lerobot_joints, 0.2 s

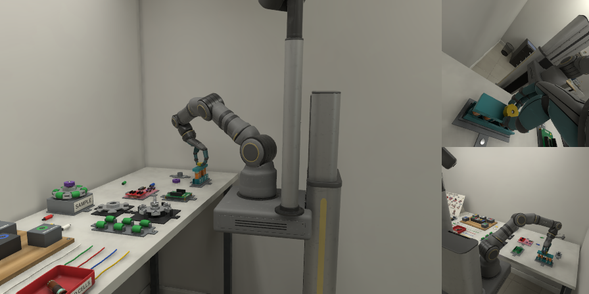R joints 22 50 -29 65 7 103 153, 360 -294 94, 0 0 -100, -93 38 0, 20, tips 13 22 105, 20 54 105, 5 55 105. Torso joints 492. Base. Camera -117 1267 436, 24 -96 -16, -97 -24 0
{"j1.pos": 22.1, "j2.pos": 50.4, "j3.pos": -29.1, "j4.pos": 64.6, "j5.pos": 6.7, "j6.pos": 103.4, "j7.pos": 153.2, "grip.pos": 25, "thumb_x.pos": 12.6, "thumb_y.pos": 21.8, "thumb_z.pos": 104.5, "index_x.pos": 20.0, "index_y.pos": 54.0, "index_z.pos": 105.0, "middle_x.pos": 5.0, "middle_y.pos": 55.1, "middle_z.pos": 105.2, "t1.pos": 492.0, "forward.pos": 0.0, "left.pos": 0.0, "turn_left.pos": 0.0}

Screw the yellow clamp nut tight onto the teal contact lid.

{"j1.pos": 21.6, "j2.pos": 49.8, "j3.pos": -29.1, "j4.pos": 65.5, "j5.pos": 5.9, "j6.pos": 102.8, "j7.pos": 152.2, "grip.pos": 27, "thumb_x.pos": 12.6, "thumb_y.pos": 21.3, "thumb_z.pos": 104.4, "index_x.pos": 19.9, "index_y.pos": 54.8, "index_z.pos": 104.9, "middle_x.pos": 5.0, "middle_y.pos": 56.0, "middle_z.pos": 105.1, "t1.pos": 492.0, "forward.pos": 0.0, "left.pos": -0.1, "turn_left.pos": 0.0}
